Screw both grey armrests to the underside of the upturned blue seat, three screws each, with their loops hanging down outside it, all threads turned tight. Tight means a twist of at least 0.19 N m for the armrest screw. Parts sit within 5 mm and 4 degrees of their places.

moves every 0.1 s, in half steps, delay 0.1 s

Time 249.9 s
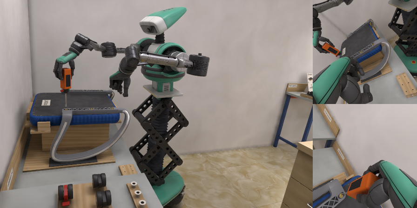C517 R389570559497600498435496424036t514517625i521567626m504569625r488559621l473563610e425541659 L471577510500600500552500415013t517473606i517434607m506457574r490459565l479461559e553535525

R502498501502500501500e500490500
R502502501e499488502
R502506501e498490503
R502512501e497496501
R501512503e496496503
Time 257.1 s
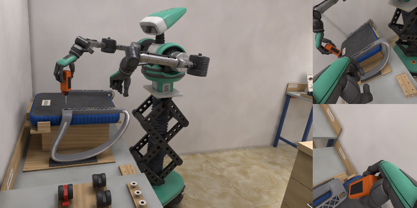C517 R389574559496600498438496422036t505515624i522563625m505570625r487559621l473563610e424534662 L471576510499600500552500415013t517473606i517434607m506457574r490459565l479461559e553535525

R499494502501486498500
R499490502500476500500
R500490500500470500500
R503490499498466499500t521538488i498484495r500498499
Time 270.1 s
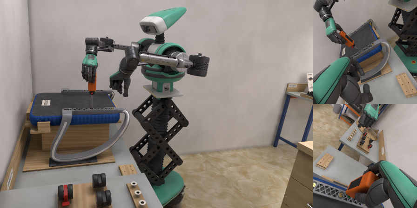C517 R421573571497600496521496402036t518517625i521568626m504569625r488558621l473563610e417535679 L471576510499600500552500415013t517473606i517434607m506457574r490459565l479461559e553535525

R502494501
R502490501
R510480503500502500500
R521470507500504500500
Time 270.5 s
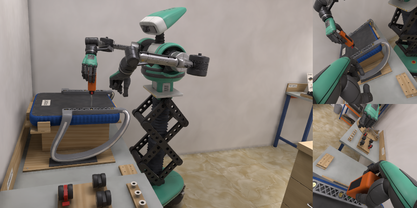C517 R421572571498600496521496402036t516517625i521568626m505569625r488559620l473563610e417534679 L471577510500600500552500415013t517473606i517434607m506457574r490459565l479461559e553535525

R533466514500508500500
R540470518500516500500
R545480518500526500500e502460522
R541488516500534500500
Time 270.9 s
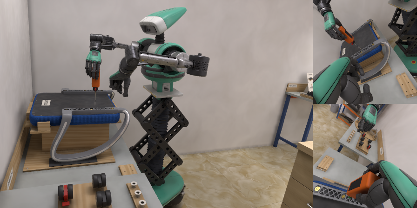C517 R428566574497600496513496401036t515517625i522568626m505569625r488559620l473563610e417529683 L471577510500600500552500415013t517473606i517434607m506457574r490459565l479461559e553535525

R536492513500538500500
R534496512500540500500
R534494512502540501500
R536494513502540501500
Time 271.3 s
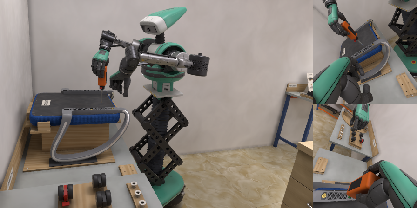C517 R436566577496600496486496401036t515517625i522568626m505569625r488559620l473563610e418521684 L471577510500600500552500415013t517473606i517434607m506457574r490459565l479461559e553535525

R536498513500536500500
R538502514500530500500
R537506516500522500500e509478491
R535508515500512500500e507482495
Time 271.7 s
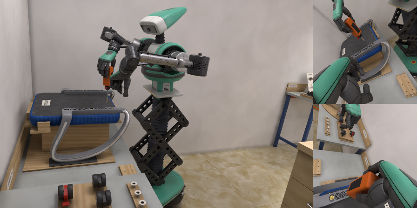C517 R443566579496600497463496407036t515517625i522568626m505569625r488559620l473563610e420516682 L471577510500600500552500415013t517473606i517434607m506457574r490459565l479461559e553535525

R528510511
R518504505
R510502503
hold
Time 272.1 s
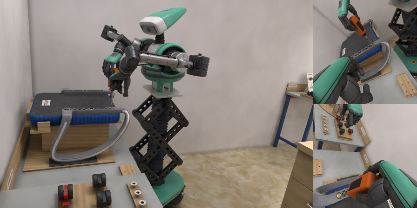C517 R448568581496600498460496408036t515517625i522568626m505569625r488559620l473563610e421515681 L471576510499600500552500415013t517473606i517434607m506457574r490459565l479461559e553535525

Rt500534490r500500501
hold
hold
Rr501498500
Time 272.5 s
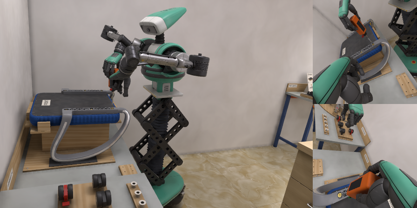C517 R448568581496600498460496408036t514517625i522568626m505570626r488560621l473563610e421515681 L471577510500600500552500415013t517473606i517434607m506457574r490459565l479461559e553535525

hold
R502494501
Rr500501500
hold
hold
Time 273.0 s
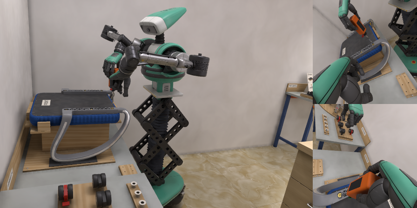C517 R449568581496600498460496408036t514517625i522567626m505570626r488560622l473563610e421515681 L471577510500600500552500415013t517473606i517434607m506457574r490459565l479461559e553535525

R500502500r500498499
R500506500499502502500
R500510500
R502510501
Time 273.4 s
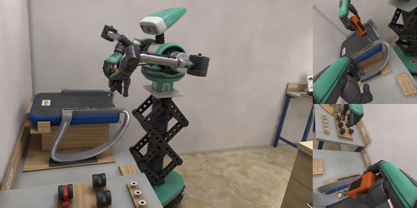C517 R448569581495600497460496409036t514517625i522567626m505570626r488560621l473563610e421515681 L471577510500600500552500415013t517473606i517434607m506457574r490459565l479461559e553535525

R502508501497500501500
R502504501
Rt503534490r500498500
hold
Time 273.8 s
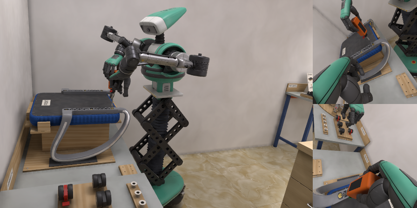C517 R449571581495600496460494409036t514517625i522567626m505570626r488560621l473563610e420516681 L471577510499600500552500415013t517473606i517434607m506457574r490459565l479461559e553535525

hold
R500498500r500501500
R499500502501500498500
R499504502
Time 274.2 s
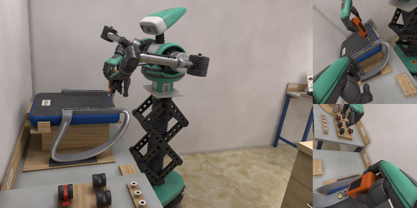C517 R449571581495600496460494409036t515517625i522567626m505570626r488559622l473563610e420516681 L471577510499600500552500415013t517473606i517434607m506457574r490459565l479461559e553535525

R500508500r500499500
R500510500
R502512501
R501512503
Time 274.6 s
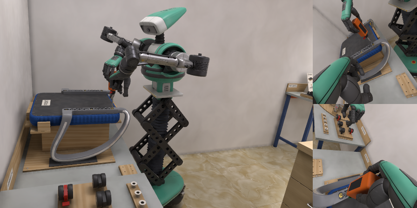C517 R448573581496600496460495409036t514517625i522568626m505570626r488560622l473563610e420517681 L471576510499600500552500415013t517473606i517434607m506457574r490459565l479461559e553535525

R501514503
Rt503534490r500501500
hold
hold
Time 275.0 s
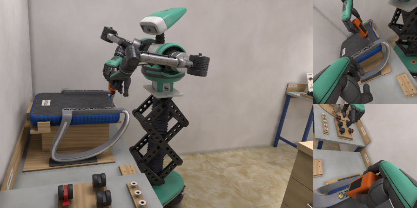C517 R449573581495600496460494409036t514517625i522567626m505569625r488560621l473563610e420518681 L471576510499600500552500415013t517473606i517434607m506457574r490459565l479461559e553535525

Rm499486495r501499500
hold
R499510502
hold
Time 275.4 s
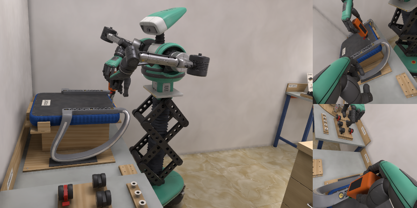C517 R449573581496600496460495409036t514517625i521567626m504569625r488559621l473563610e420518681 L471576510499600500552500415013t517473606i517434607m506457574r490459565l479461559e553535525

hold
Rr500501500
hold
hold
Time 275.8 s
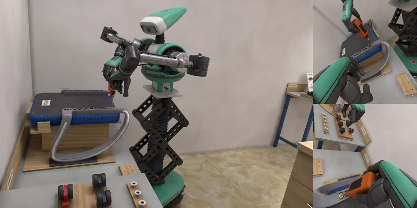C517 R448573581496600496460495409036t514517625i521567626m503569625r488560622l473563610e420518681 L471576510499600500552500415013t517473606i517434607m506457574r490459565l479461559e553535525

Rt504534490r500499500
R500510500
hold
Rr500501500
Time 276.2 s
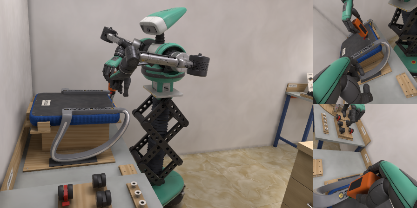C517 R449573581496600496460495409036t515517625i521567626m503569625r488559621l473563610e420518681 L471576510499600500552500415013t517473606i517434607m506457574r490459565l479461559e553535525

hold
hold
hold
R499510502t503534490r500499500
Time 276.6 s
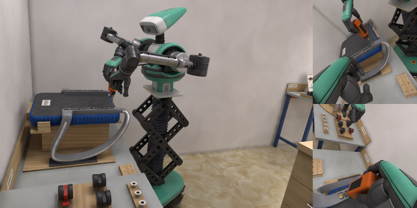C517 R449573581496600496460495409036t515517625i521567626m503569625r488559621l473563610e420518681 L471576510499600500552500415013t517473606i517434607m506457574r490459565l479461559e553535525

hold
hold
Rr500501500
hold
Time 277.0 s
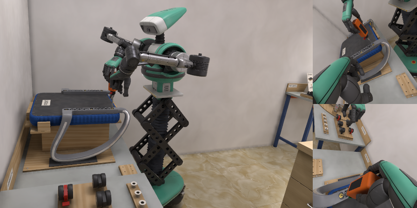C517 R448573581496600496460495409036t515517625i521567626m503569625r488559621l473563610e420518681 L471576510499600500552500415013t517473606i517434607m506457574r490459565l479461559e553535525

hold
R499510502
hold
hold
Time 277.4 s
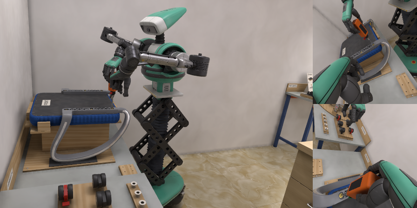C517 R448574581496600496460495409036t515517625i521567626m503569625r488559621l473563610e420518681 L471576510499600500552500415013t517473606i517434607m506457574r490459565l479461559e553535525

hold
hold
hold
Rt502534490m501487495r500499500
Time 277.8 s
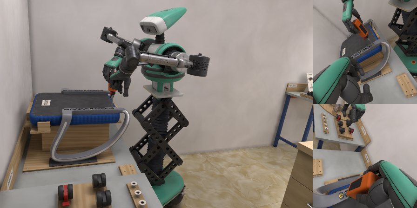C517 R448574581496600496460495409036t515517625i521567626m503569625r488559621l473563610e420518681 L471576510499600500552500415013t517473606i517434607m506457574r490459565l479461559e553535525

hold
R500510500
Rr500501500
hold
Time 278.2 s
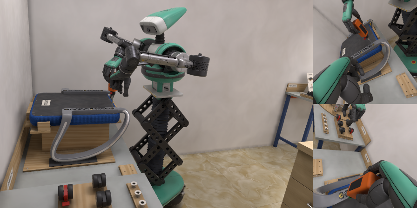C517 R448574581496600496460495409036t515517624i521567626m504569625r488559621l473563610e420518681 L471576510499600500552500415013t517473606i517434607m506457574r490459565l479461559e553535525

R499508502
Rr501499500
hold
hold
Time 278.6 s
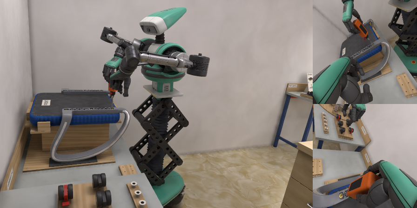C517 R448574581496600496460495409036t514517624i521567626m504569625r488559621l473563610e420518681 L471576510499600500552500415013t517473606i517434607m506457574r490459565l479461559e553535525

hold
Rr500501500
hold
hold
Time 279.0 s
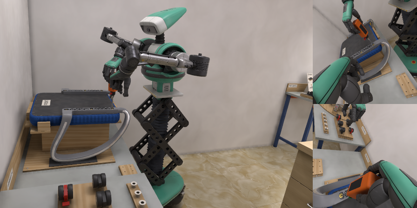C517 R448574581496600496460495409036t513517624i522567626m504570625r488560622l473563610e420518681 L471576510499600500552500415013t517473606i517434607m506457574r490459565l479461559e553535525

R499508502t506534490r500497499
hold
Rt511535490i498482493r500496499
R498508503t514536491i498483494
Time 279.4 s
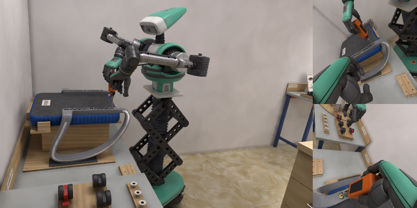C517 R449574581495600496461495408036t506516623i522564625m505570625r488561622l473563610e420518681 L471576510499600500552500415013t517473606i517434607m506457574r490459565l479461559e553535525

R498508503t518537490i498485494
Rt522537490i499486495
Rt523538490r501497499
R498504503t524538490
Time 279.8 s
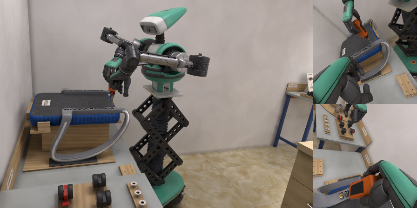C517 R449574581495600496462494408036t503515623i521563625m505570625r488561622l473563610e420519681 L471576510499600500552500415013t517473606i517434607m506457574r490459565l479461559e553535525

R499500502501502498500t525538489
R499496502501494498500t526539489
R499492502501484498500
R501490503500474500500e497504514
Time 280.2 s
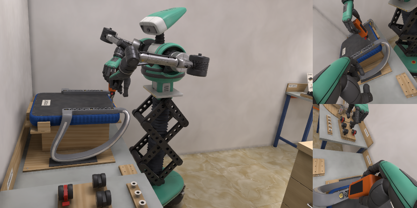C517 R448574581496600496469495405037t508515624i521564625m505570625r488560622l473563610e419520683 L470577510500600500552500415013t517473606i517434607m506457574r490459565l479461559e553535525

R502490501500470500500e496506516
R503490499500468500500t521538488i498483494r499499499e495506518
R504490500501466498500e494514515
R504490500500464500500e493516512
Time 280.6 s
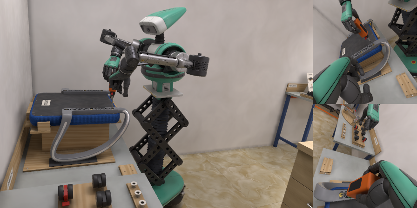C517 R448574582497600496494496400037t518516625i520567626m504569625r487558621l473563610e418522686 L470576510500600500552500415013t517473606i517434607m506457574r490459565l479461559e553535525

R504490500498466499500t512536489i500480493r500499500e494518510
R503488502498470499500e495516509
R503488502500474500500t504535490i500479493m500489496e497514501
R503488502500484500500t500534490m500490496r500501500e498510499
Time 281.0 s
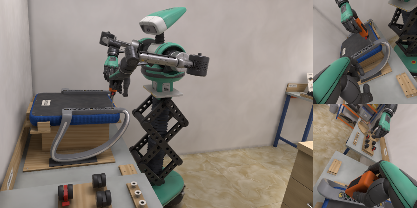C517 R448574582498600495515495401035t526517625i521568626m504567625r487558621l473563610e417525688 L470577510500600500552500415013t517473606i517434607m506457574r490459565l479461559e553535525

hold
R501500503501500498500t494533491i500478493m501492497
hold
Rt492533491r501499500
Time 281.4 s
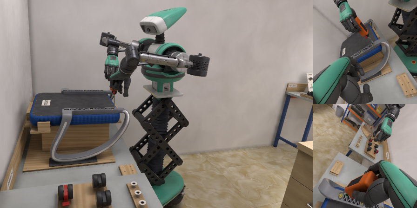C517 R449572581499600494520495402034t525518625i519568626m503566625r487559621l473563610e416527688 L471576510499600500552500415013t517473606i517434607m506457574r490459565l479461559e553535525

hold
Rt493533490m501490496r500498499
hold
R501500503
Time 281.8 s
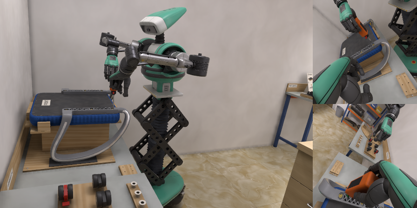C517 R449573582499600494520495402036t520517625i519568626m504567625r487559621l473563610e416527688 L471576510499600500552500415013t517473606i517434607m506457574r490459565l479461559e553535525

Rt496534490
R502498501500498500500
hold
Rt497534490i501479493r501499500
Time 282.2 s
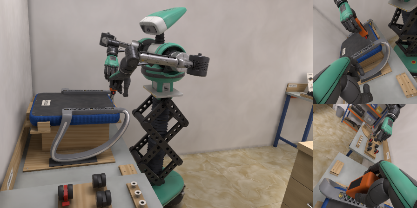C517 R449573582499600494521495402036t518517625i519568626m504568625r487559620l473563610e416527688 L471577510500600500552500415013t517473606i517434607m506457574r490459565l479461559e553535525

hold
R499496502
R499490502
R495478509
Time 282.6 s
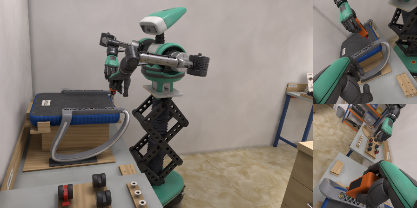C517 R449572582499600495521495402036t515517625i521567626m504569626r488559621l473563610e416527688 L471577510500600500552500415013t517473606i517434607m506457574r490459565l479461559e553535525

R487466520e501484523
R473460540502504501500e500482546
R458460563503506499500e501486564
R450466582504510497500
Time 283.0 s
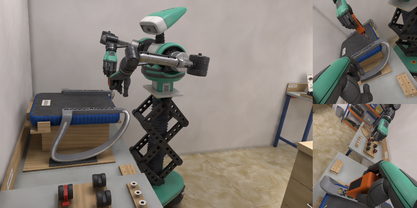C517 R445566587498600495520496402036t515517625i521567626m504569626r488559621l473563610e416525692 L471577510499600500552500415013t517473606i517434607m506457574r490459565l479461559e553535525

R444474592504514497500
R445480598505516498500
R446484601505516498500e523504602
R448486601505518498500
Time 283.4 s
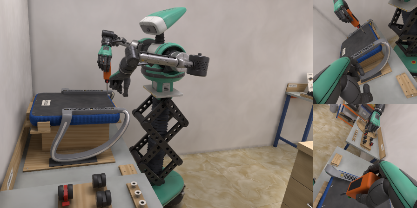C517 R432561609499600498508498400036t515517625i521567626m504569626r488559621l473563610e419526716 L470577510499600500552500415013t517473606i517434607m506457574r490459565l479461559e553535525

R448488601504518497500
R450492602504518497500
R450496605503520499500t499534490m501486495
R452496606502520501500e559516588
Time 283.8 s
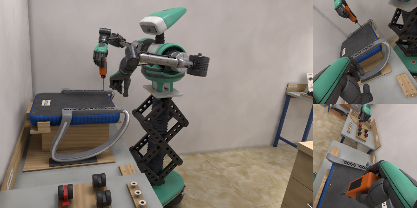C517 R421560630500600499495499400036t515517625i521567626m504569626r488560621l473563610e427530736 L471577510499600500552500415013t517473606i517434607m506457574r490459565l479461559e553535525

R455496605502520501500e563514583
R455498605501522498500
R457498606501522498500
R458500607503522499500
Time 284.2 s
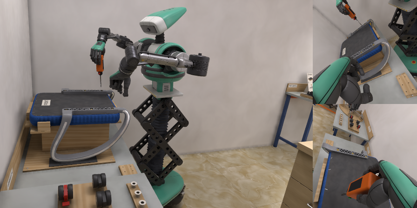C517 R412560651500600499480499402036t513517625i521567626m505569626r488560621l473563610e441533752 L471576510499600500552500415013t517473606i517434607m506457574r490459565l479461559e553535525

R463498608502524501500
R466500609502526501500t502535490i499481493
R468500610500528500500
R470500611500530500500
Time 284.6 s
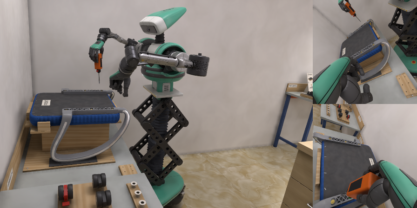C517 R404561674500600499462499407036t513517625i521567626m505569626r488560621l473563610e457537763 L471577510499600500552500415013t517473606i517434607m506457574r490459565l479461559e553535525

R470500611502530501500e569518529
R472502612503528499500t503535490e562518521
R473502611503528499500e556520518
R475504610500530500500
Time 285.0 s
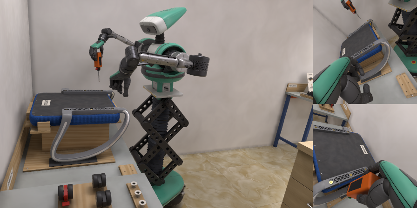C517 R398561697500600500444500417036t513517625i521567626m505569626r488560621l473563610e471541768 L471576510499600500552500415013t517473606i517434607m506457574r490459565l479461559e553535525

R480508610500532500500
R486514611503532499500
R490518611503534499500t504535490
R493522611502534501500e555514503
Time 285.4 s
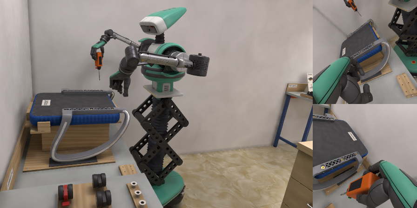C517 R394565720500600500426500433036t514517625i521567626m505569626r488559621l473563610e482543770 L471576510499600500552500415013t517473606i517434607m506457574r490459565l479461559e553535525

R493522611502534501500e546516500
R493528606502534501500
R495540596502534501500
R495558579501532503500
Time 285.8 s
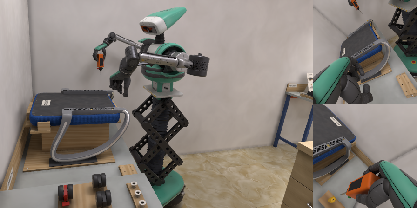C517 R393571742500600500412500452036t515517625i521567626m505569626r488559621l473563610e492546770 L471576510499600500552500415013t517473606i517434607m506457574r490459565l479461559e553535525

R497578563502530505500
R497594551502528505500e532510495
R498602540502526505500e528514495
R498606533502522505500
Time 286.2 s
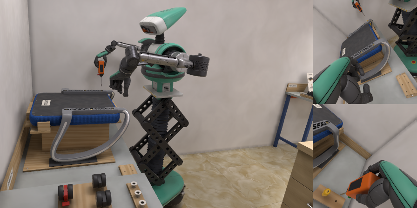C517 R391590754497600500404497471036t515517625i521567626m505569626r488559621l473563610e499548769 L471577510500600500552500415013t517473606i517434607m506457574r490459565l479461559e553535525

R498608524503516504500
R498606515501510503500
R498600508e487508502
R498586503e485512503
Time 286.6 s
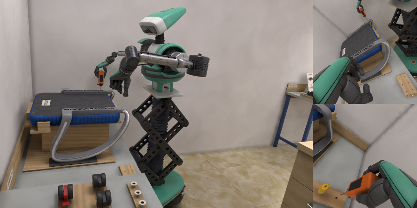C517 R391612758495600501402495479036t515516625i521567626m505569626r488559621l473563610e498548769 L471576510499600500552500415013t517473606i517434607m506457574r490459565l479461559e553535525

R500566500e484510500 Le501502498
R501542498e488506500
R501522498
R501510498
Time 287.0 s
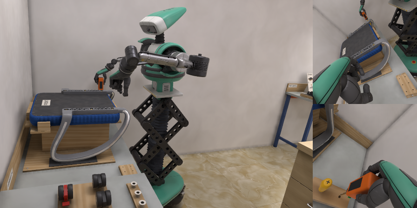C517 R390622758495600501402495479036t515516625i521567626m505569626r488559621l473563610e496550769 L471576510499600500552500415013t517473606i517434607m506457574r490459565l479461559e553535525

hold
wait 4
R501496498
hold
R501496498
